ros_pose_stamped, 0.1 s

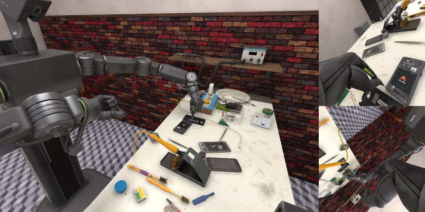R 485 -5 316, 60 76 -24, -79 54 -29, 16, tips 14 20 91, 14 59 92, 5 37 62, -8 34 56, -18 33 50. L 574 478 82, -4 -17 -98, -82 57 -7, 0, tips 17 -29 104, 14 -46 106, 5 -38 53, -8 -34 48, -17 -32 45. Camera 762 -319 558, -40 78 -48, 89 46 0
right_pose: {position: {x: 0.4854, y: -0.0049, z: 0.3165}, orientation: {x: -0.444, y: 0.649, z: 0.184, w: 0.590}}
right_gripper: {position: 0.0155}
right_thumb: {thumb_x: 0.0140, thumb_y: 0.0196, thumb_z: 0.0908}
right_index: {index_x: 0.0142, index_y: 0.0586, index_z: 0.0917}
right_middle: {middle_x: 0.0054, middle_y: 0.0367, middle_z: 0.0621}
right_ring: {ring_x: -0.0083, ring_y: 0.0338, ring_z: 0.0557}
right_little: {little_x: -0.0181, little_y: 0.0332, little_z: 0.0500}
left_pose: {position: {x: 0.5740, y: 0.4777, z: 0.0816}, orientation: {x: 0.457, y: -0.885, z: 0.068, w: 0.059}}
left_gripper: {position: 0.0000}
left_thumb: {thumb_x: 0.0169, thumb_y: -0.0292, thumb_z: 0.1044}
left_index: {index_x: 0.0137, index_y: -0.0455, index_z: 0.1057}
left_middle: {middle_x: 0.0053, middle_y: -0.0377, middle_z: 0.0529}
left_ring: {ring_x: -0.0080, ring_y: -0.0343, ring_z: 0.0480}
left_little: {little_x: -0.0171, little_y: -0.0315, little_z: 0.0454}

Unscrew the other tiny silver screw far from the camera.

right_pose: {position: {x: 0.4853, y: -0.0051, z: 0.3165}, orientation: {x: -0.444, y: 0.649, z: 0.184, w: 0.590}}
right_gripper: {position: 0.0153}
right_thumb: {thumb_x: 0.0142, thumb_y: 0.0189, thumb_z: 0.0912}
right_index: {index_x: 0.0147, index_y: 0.0589, index_z: 0.0917}
right_middle: {middle_x: 0.0055, middle_y: 0.0361, middle_z: 0.0620}
right_ring: {ring_x: -0.0084, ring_y: 0.0339, ring_z: 0.0554}
right_little: {little_x: -0.0176, little_y: 0.0331, little_z: 0.0499}
left_pose: {position: {x: 0.5742, y: 0.4777, z: 0.0813}, orientation: {x: 0.457, y: -0.885, z: 0.070, w: 0.060}}
left_thumb: {thumb_x: 0.0160, thumb_y: -0.0493, thumb_z: 0.0962}
left_index: {index_x: 0.0176, index_y: -0.0247, index_z: 0.0958}
left_ring: {ring_x: -0.0082, ring_y: -0.0344, ring_z: 0.0477}
left_little: {little_x: -0.0169, little_y: -0.0323, little_z: 0.0451}
